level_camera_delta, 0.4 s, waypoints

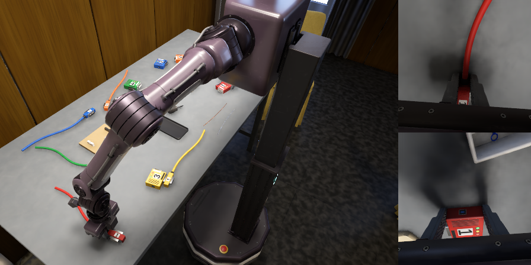R 212 913 1278, -24 94 -24, 70 0 -71, 59. L -256 918 412, 0 100 0, 38 0 93, 18. Base. Camera 930, 4 71 70, 100 -6 0

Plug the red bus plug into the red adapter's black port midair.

R490462488499494501490 L504427511504493511482 B500500500
